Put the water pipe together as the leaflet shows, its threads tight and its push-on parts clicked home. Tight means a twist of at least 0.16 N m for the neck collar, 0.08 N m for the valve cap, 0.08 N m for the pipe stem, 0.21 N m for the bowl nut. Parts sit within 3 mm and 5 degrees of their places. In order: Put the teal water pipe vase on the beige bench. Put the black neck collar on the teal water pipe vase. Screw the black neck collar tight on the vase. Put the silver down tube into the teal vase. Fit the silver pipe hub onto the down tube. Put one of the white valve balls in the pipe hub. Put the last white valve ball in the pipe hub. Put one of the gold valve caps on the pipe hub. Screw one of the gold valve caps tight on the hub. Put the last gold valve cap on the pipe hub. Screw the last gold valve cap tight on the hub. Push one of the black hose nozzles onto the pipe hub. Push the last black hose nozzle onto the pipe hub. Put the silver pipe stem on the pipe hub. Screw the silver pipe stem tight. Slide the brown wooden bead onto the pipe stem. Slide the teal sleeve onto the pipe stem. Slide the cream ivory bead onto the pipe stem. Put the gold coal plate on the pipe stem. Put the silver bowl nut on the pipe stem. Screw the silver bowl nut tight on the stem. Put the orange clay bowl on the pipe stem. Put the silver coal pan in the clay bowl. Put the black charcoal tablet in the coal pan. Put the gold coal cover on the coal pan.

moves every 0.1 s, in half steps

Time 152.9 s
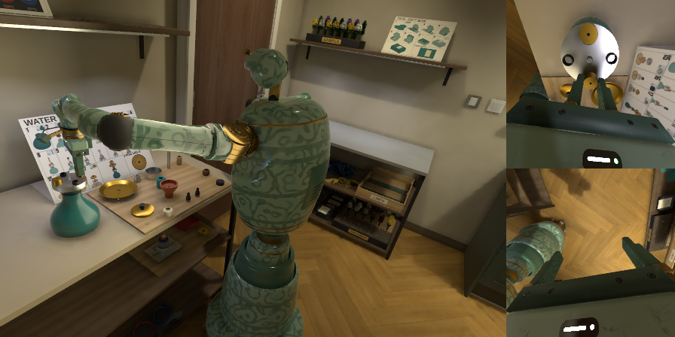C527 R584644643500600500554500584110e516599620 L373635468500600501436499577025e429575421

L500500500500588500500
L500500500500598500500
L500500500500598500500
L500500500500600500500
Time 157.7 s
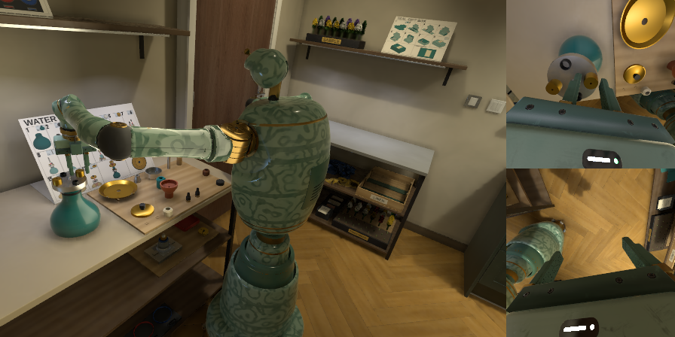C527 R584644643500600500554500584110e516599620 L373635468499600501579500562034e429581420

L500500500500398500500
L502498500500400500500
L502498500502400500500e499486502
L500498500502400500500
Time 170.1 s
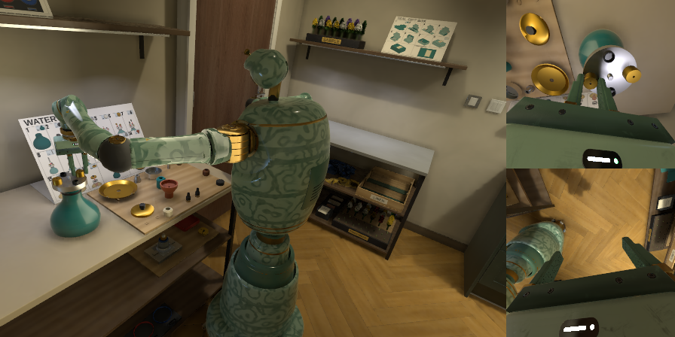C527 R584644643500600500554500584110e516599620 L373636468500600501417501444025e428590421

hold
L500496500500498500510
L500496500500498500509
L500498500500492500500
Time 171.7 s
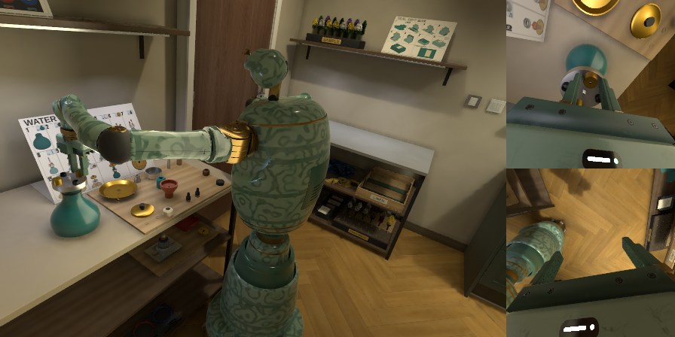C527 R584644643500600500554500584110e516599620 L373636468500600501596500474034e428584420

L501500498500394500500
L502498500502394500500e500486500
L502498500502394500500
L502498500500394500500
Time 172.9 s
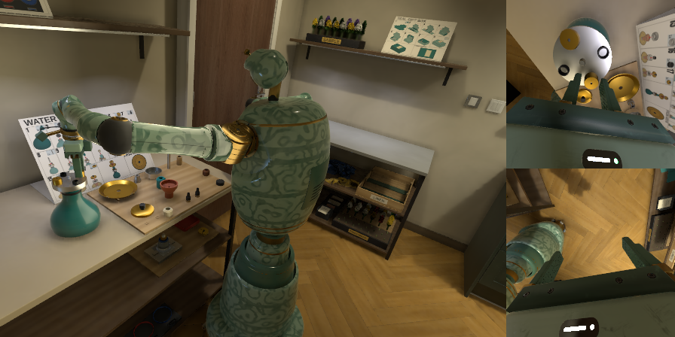C527 R584644643500600500554500584110e516599620 L373636468500600501464499593034e429578420

L500498500500498500500
L502498500500500500466
hold
hold
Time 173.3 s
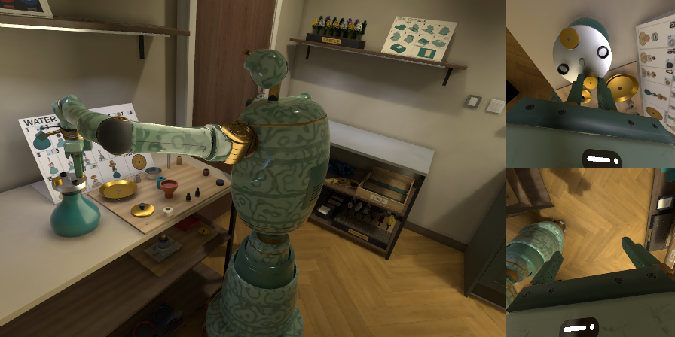C527 R584644643500600500554500584110e516599620 L373636468500600501464499593025e429578421

hold
L500500498500504500500
L500500498500516500500
L500500498500534500500
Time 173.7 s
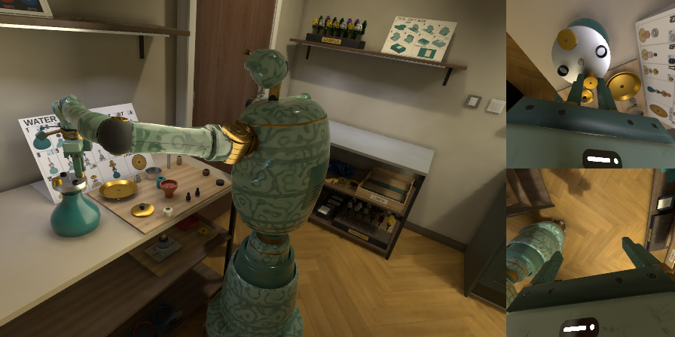C527 R584644643500600500554500584110e516599620 L373636468500600501472499596025e429578421

L500500498500564500500e500502500
L500500498500592500500
L500500498500604502500
L500498498500604502500
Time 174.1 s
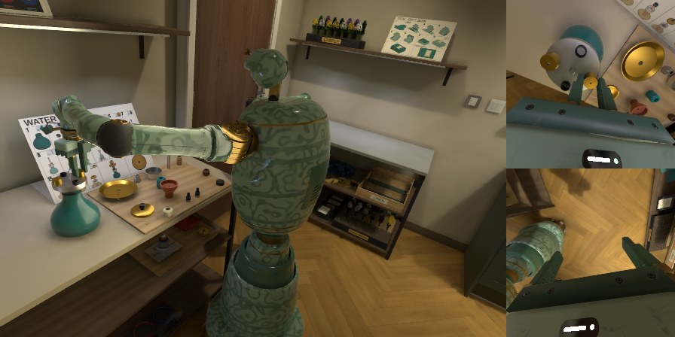C527 R584644643500600500554500584110e516599620 L373636468500600501540499592025e429579420

L500498498500604500500
L500498498500604500500
L500498498500604502500e498504500
L500498498500604502500
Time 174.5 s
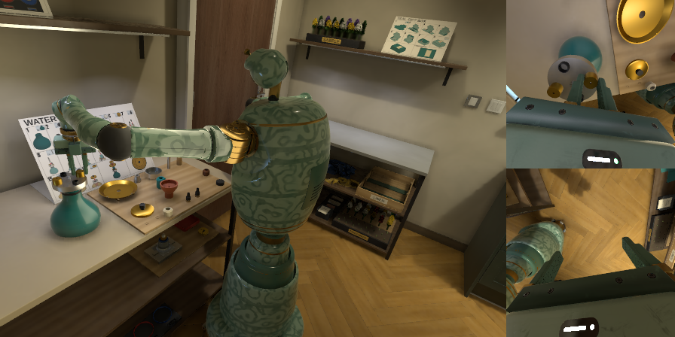C527 R584644643500600500554500584110e516599620 L373636468500600501593499536025e429582420

L500498500500604502500
L500498500498606500500
L500498500498606500500
L500498500500604502500
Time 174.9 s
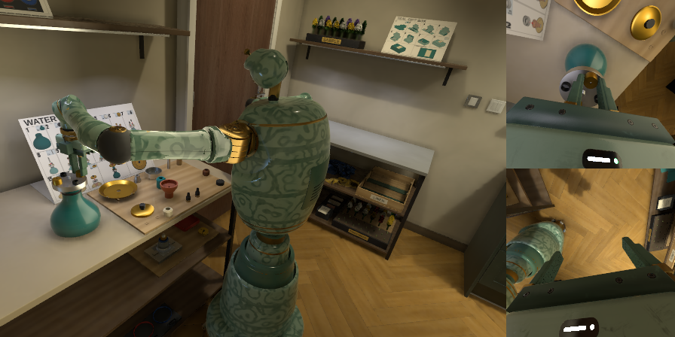C527 R584644643500600500554500584110e516599620 L373636468500600501590500457025e428584421

L501498498500606502500
L501498498500604500500e501504498
L500498500500604500500
L500498500500600500500
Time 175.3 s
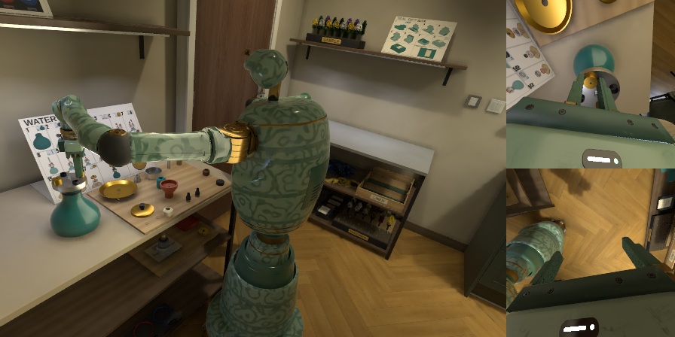C527 R584644643500600500554500584110e516599620 L373636468500600501532501405025e428586420

L502498500500582500500
L502498500500562502500
L501498498500548500500
L501498498500536500500
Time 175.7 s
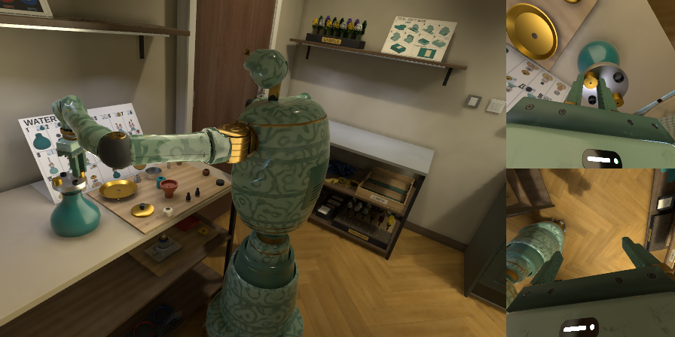C527 R584644643500600500554500584110e516599620 L373636468500600501488501401025e428588420

L501498498500530500500
L501498498500526500500
L502498500500516500500
L502498500500498500500
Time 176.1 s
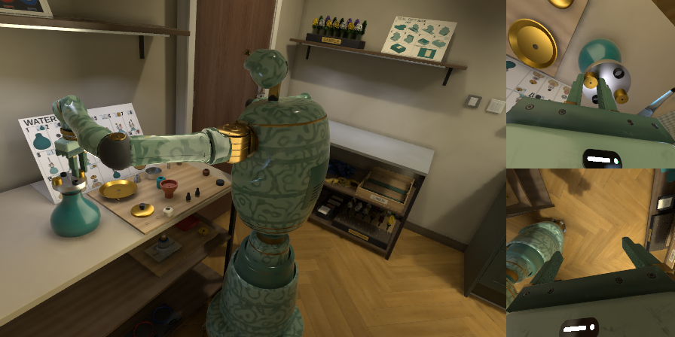C527 R584644643500600500554500584110e516599620 L373636468500600501474501403025e428588420

hold
hold
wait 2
L501498498500502500500
L501498498500504500500
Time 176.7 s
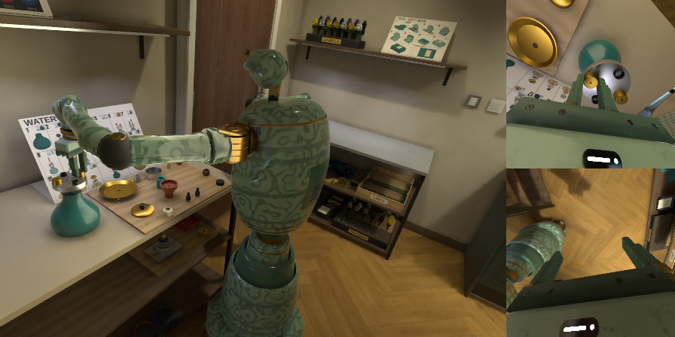C527 R584644643500600500554500584110e516599620 L373636468500600501476501403025e428588420

L501498498500506500500
L502498500500508500500
L502498500500508500500
L500498500500508500500
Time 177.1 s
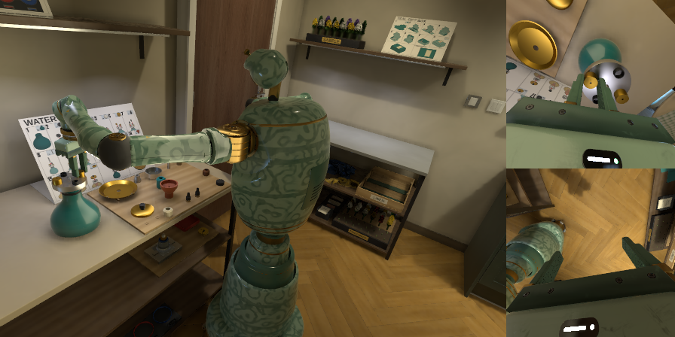C527 R584644643500600500554500584110e516599620 L373636468500600501472501404025e428588420

L500498498500506500500
hold
hold
L500498500500502500510
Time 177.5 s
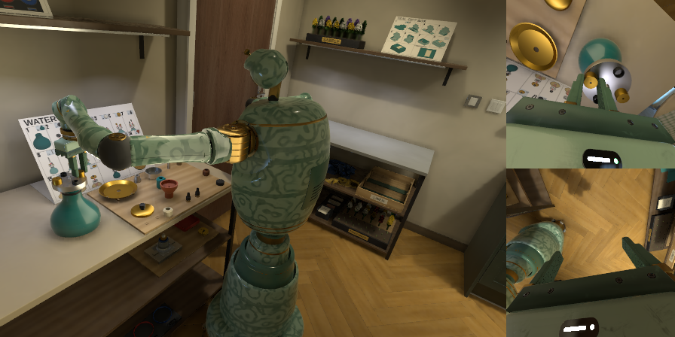C527 R584644643500600500554500584110e516599620 L373636468500600501470501405025e428588420

L500498500500502500509
hold
L502500500
hold
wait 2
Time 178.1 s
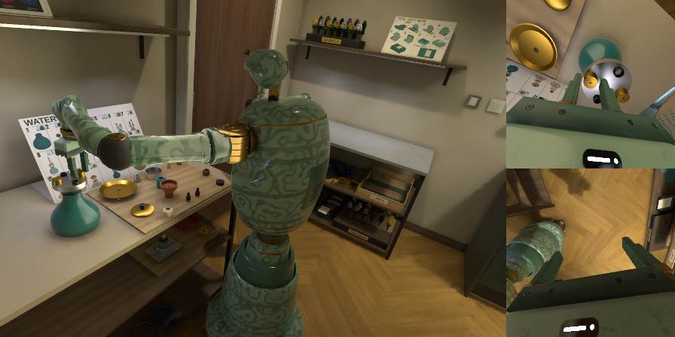C527 R584644643500600500554500584110e516599620 L373636468500600501469501405034e428588420

L502480500
L504462501
L517460508500498500500
L534472518
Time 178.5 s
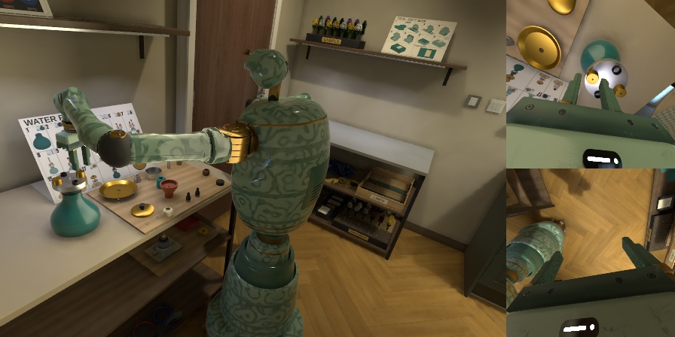C527 R584644643500600500554500584110e516599620 L375629469500600501470501405034e428586420

L557486529500498500500
L576500540500498500494
L586514546
L589526550500498498500
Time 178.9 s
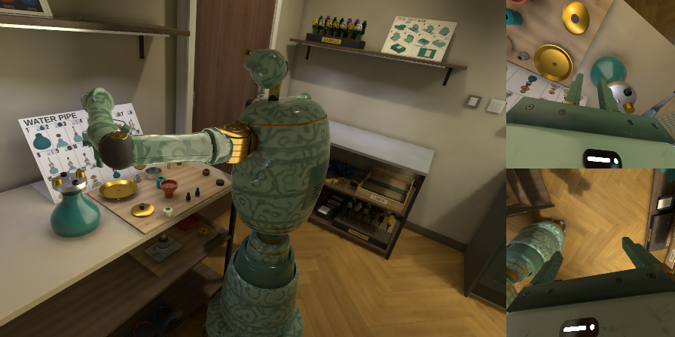C527 R584644643500600500554500584110e516599620 L392630478499600501471501404028e430586417

L589534550500496498500
L586538546
L586540546501498498500
L586540546501498498500
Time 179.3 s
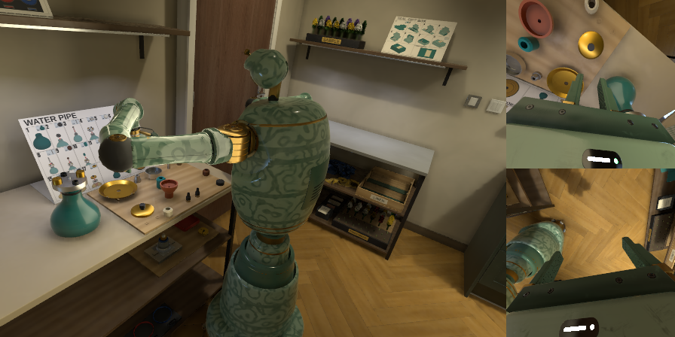C527 R584644643500600500554500584110e516599620 L411639489499600501473501404028e430588418

L587542548500498498500e486506524
L587542548e482506534
L587540548502498500500
L586538546502496500500
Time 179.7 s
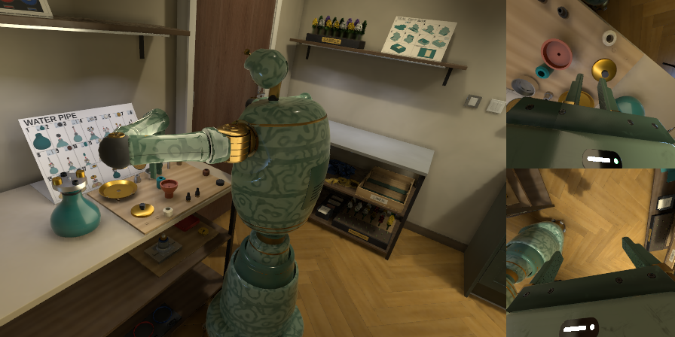C527 R584644643500600500554500584110e516599620 L430648499499600501475500403028e426590425

L586538546
L584538547500498498500
L584540547500498498500
L579540544
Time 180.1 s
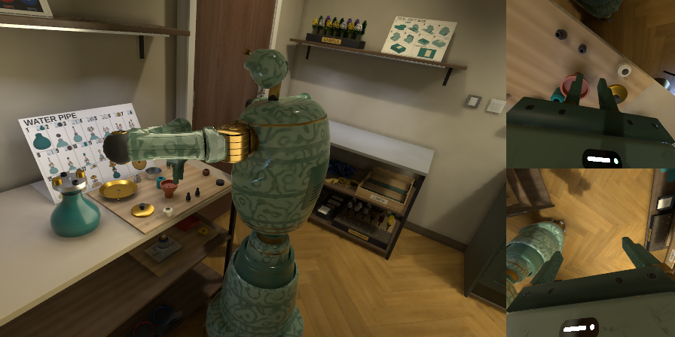C527 R584644643500600500554499584110e516599620 L448657510500600500477500403028e421595440

L560546532502498500500
L538548521
L521542509502498500500
L509530502
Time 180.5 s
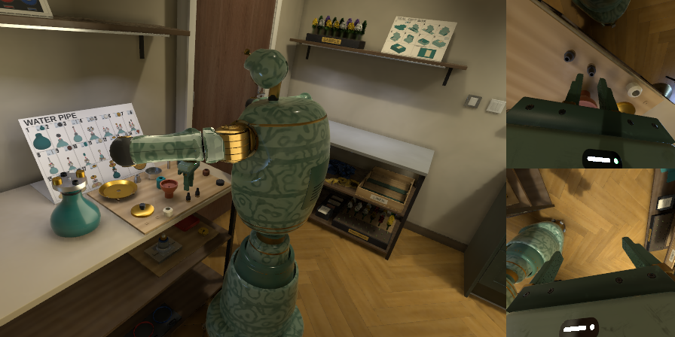C527 R584644643500600500554500584110e516599620 L456667514500600500478500402028e421602450

L502514500
hold
hold
L500512498
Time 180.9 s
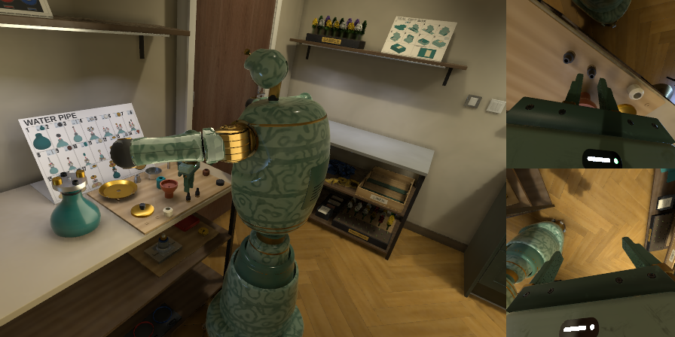C527 R584644643500600500554500584110e516599620 L456668514500600501478501402028e421603450

L499524496
L499526496
L500524498
L502522500
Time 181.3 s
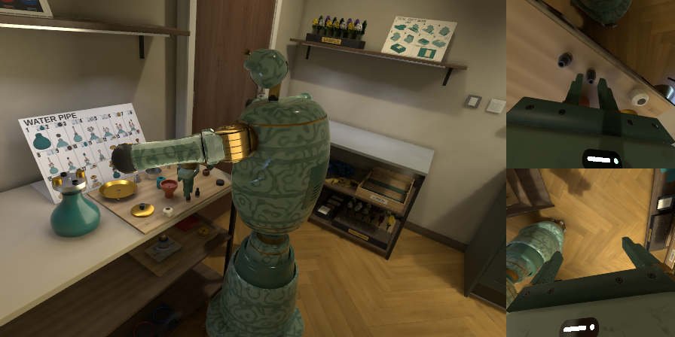C527 R584644643500600500554500584110e516599620 L455674513500600500478500402028e422607449

L502516500
hold
L500500500
L500500500500500500472
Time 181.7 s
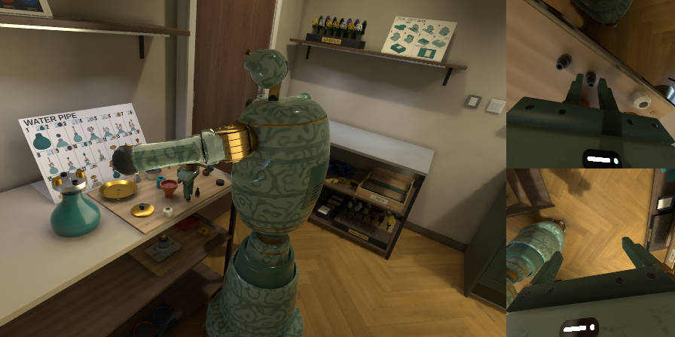C527 R584644643500600500554500584110e516599620 L455676513500600500478500402028e422609450

hold
hold
hold
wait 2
L500478500
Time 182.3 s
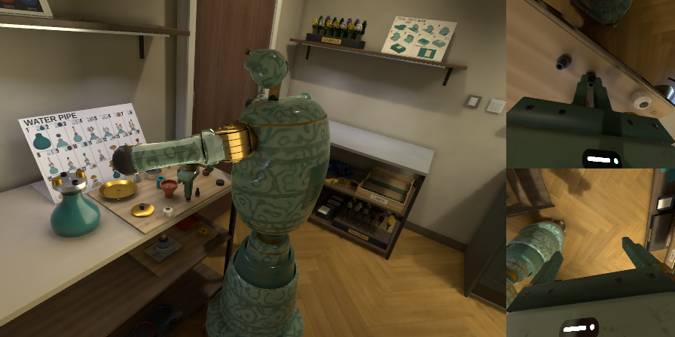C527 R584644643500600500554500584110e516599620 L455676513500600500478500402012e422609450

L495456497
L480444487
L464440474
L446438460
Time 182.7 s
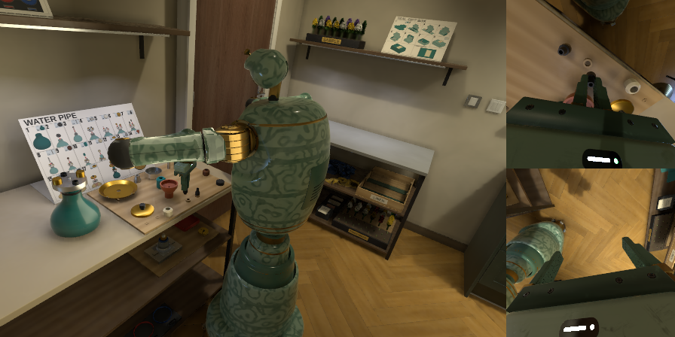C527 R584644643500600500554500584110e516599620 L451665511500600501478501402012e421600444

L431440449
L426440445
L426440445
L427440446
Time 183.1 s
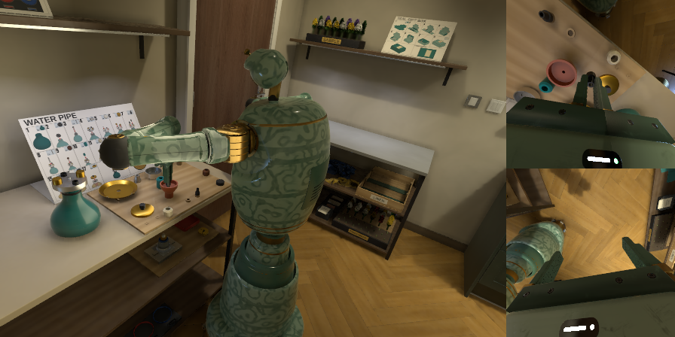C527 R584644643500600500554500584110e516599620 L435651499500600501478501402012e425592426

L424440445
L424440445
L426440445
L424440445
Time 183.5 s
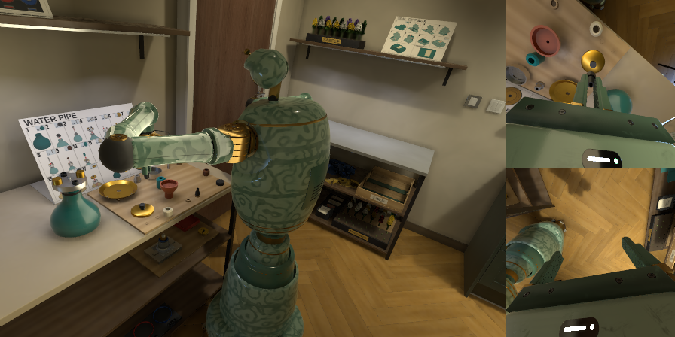C527 R584644643500600500554500584110e516599620 L419638487500600501478501402012e432587415

L424442445
L421448442
L419458440
L414470439
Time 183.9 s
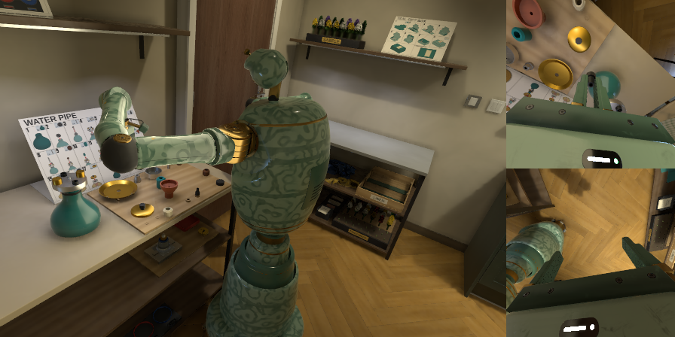C527 R584644643500600500554500584110e516599620 L402626474501600502478502402012e435584410

L411480436
L413490435
L418496438
L431502449
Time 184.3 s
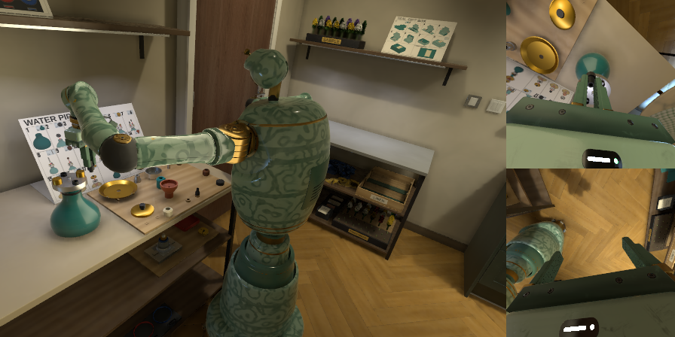C527 R584644643500600500554500584110e516599620 L383623461501600502478502402012e434585411

L447508462
L467516477
L487522489
L495516495
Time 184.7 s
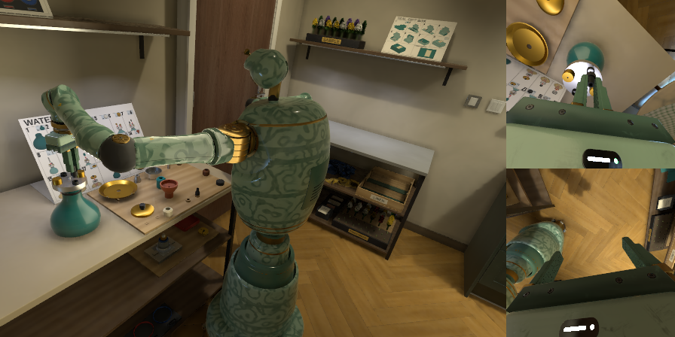C527 R584644643500600500554500584110e516599620 L376627455500600501478501402012e433586412

hold
hold
L502500501
hold
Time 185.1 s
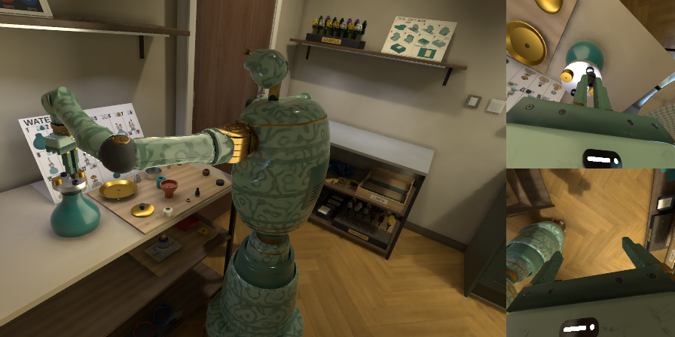C527 R584644643500600500554500584110e516599620 L375627455500600501478501402012e433586412

L502502500500500498500
L502504501
L501506504498500499500
L500506502
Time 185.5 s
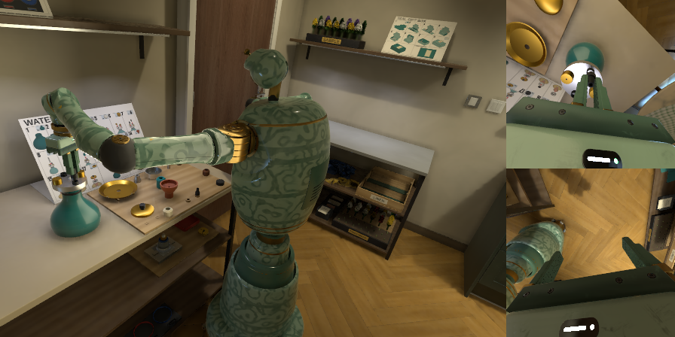C527 R584644643500600500554500584110e516599620 L375628455501600500478500402012e433586413

L500508500
L502510500
L502510500
L500498500
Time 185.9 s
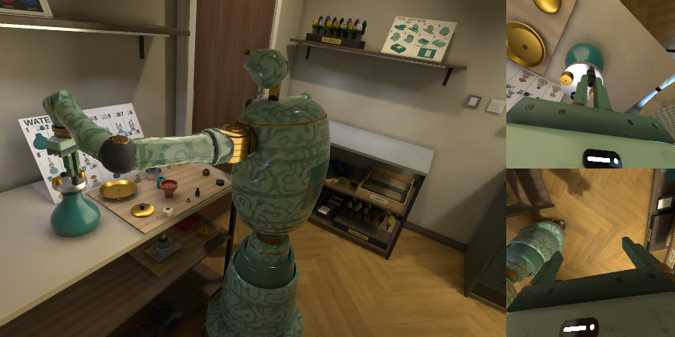C527 R584644643500600500554500584110e516599620 L375630455501600500478500402012e433587413

hold
hold
L502500500
hold
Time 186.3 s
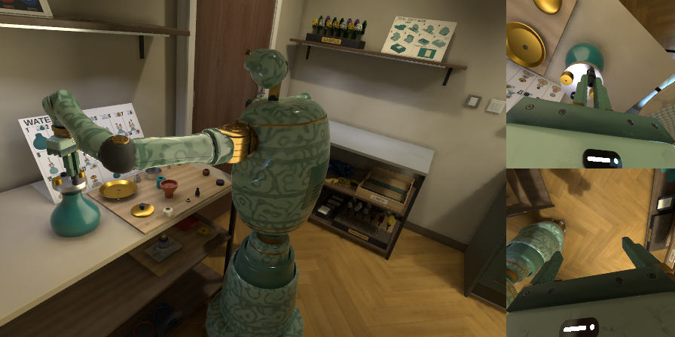C527 R584644643500600500554500584110e516599620 L375630455501600500478500402012e433587413

hold
hold
L502506501
L502512501
L502516500
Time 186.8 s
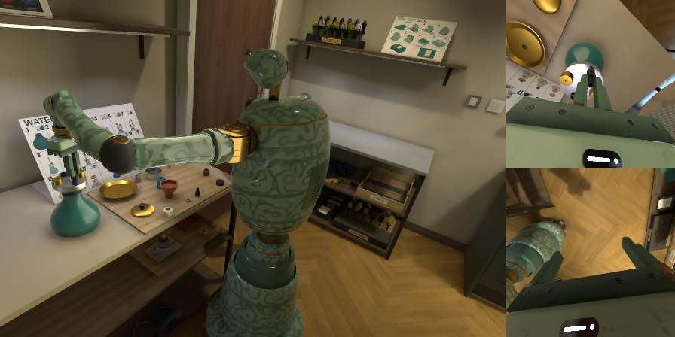C527 R584644643500600500554500584110e516599620 L375630456500600499478500402012e433587413

L500518500
L500522500
L502526500
hold
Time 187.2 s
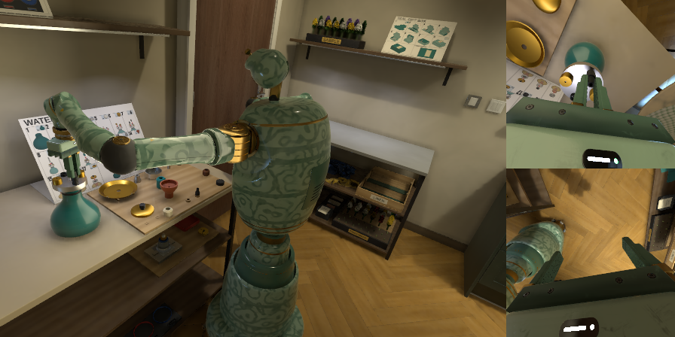C527 R585644643500600500554500584110e516599620 L375631455500600500478500402012e433587413

L500522500
hold
hold
L500512500
L500508500500500500500
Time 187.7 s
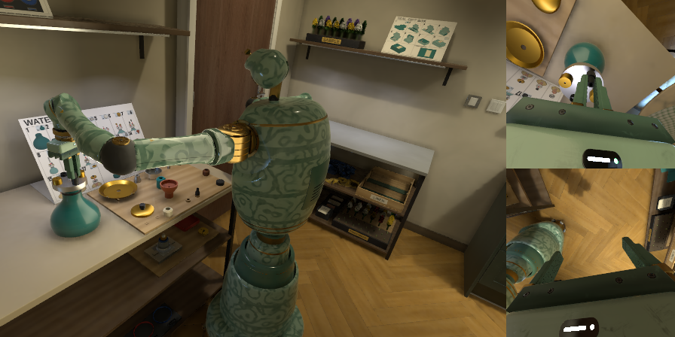C527 R585644643500600500554500584110e516599620 L375632455501600500478500402012e433588413

L500504502
L500500502
L500498502
L502496501
hold
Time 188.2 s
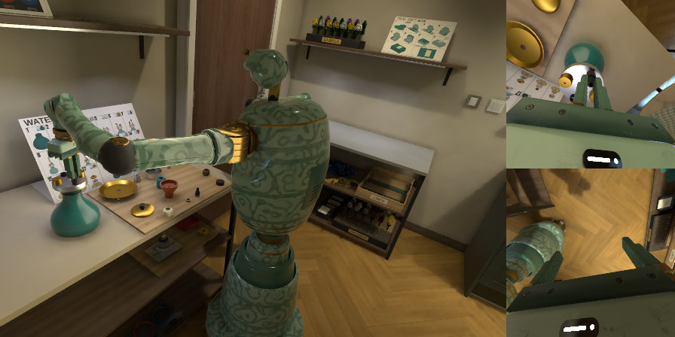C527 R584644643500600500554500584110e516599620 L375632456501600499478500402012e433588413

hold
hold
L500498502500500500514
hold
hold
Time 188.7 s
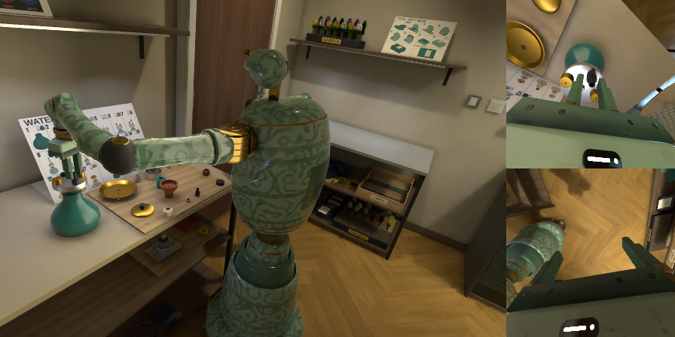C527 R584644643500600500554500584110e516599620 L375632456501600499478500402026e433588413

L501500498
hold
hold
hold
L500480500
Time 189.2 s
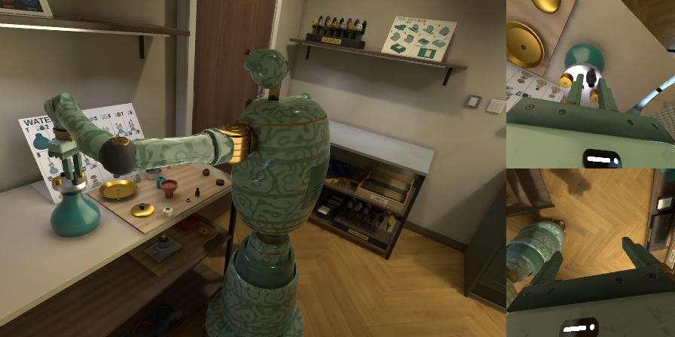C527 R584644643500600500554500584110e516599620 L375632456501600499478500402026e433588413

L500462502
L508460508
L518470514
L536492526
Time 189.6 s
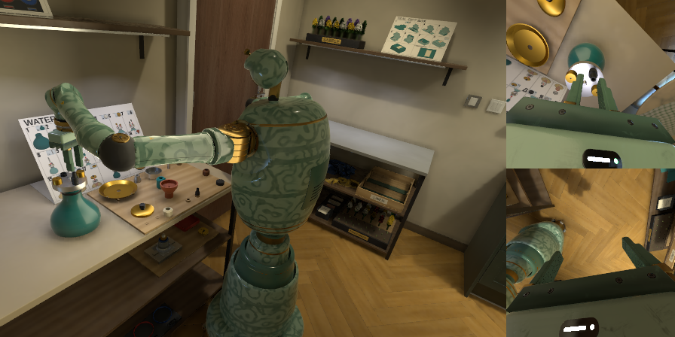C527 R584644643500600500554500584110e516599620 L377624457500600500478500402026e433585413

L551514539
L566526549
L574532557502500500503
L579534560
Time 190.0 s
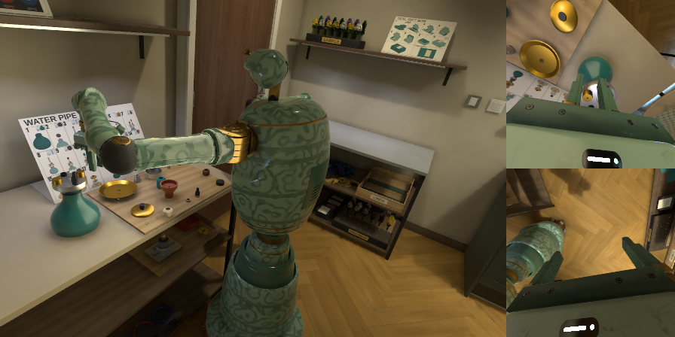C527 R584644643500600500554500584110e516599620 L391629468500600500478500402028e434587411

L579534560
L579534560
L579534560
L577532561e482502527
